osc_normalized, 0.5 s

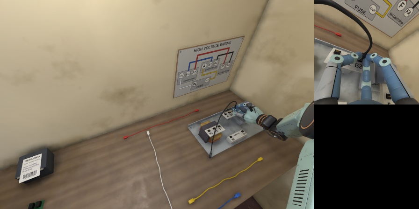R 673 -221 135, 86 34 -38, 37 -93 1, 4, tips 0 -20 145, 5 1 146, -4 2 147. Base. Head 3 44. Camera 51 216 744, 72 4 -69, 5 -100 0

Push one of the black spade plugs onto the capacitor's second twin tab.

[0.000, 0.000, -0.003, 0.001, -0.006, -0.010, 0.25, 0.000, 0.000, 0.000, 0.000, 0.000, 0.000, 0.000, 0.000, 0.000, 0.000, 0.000, 0.000, 0.000, 0.000]
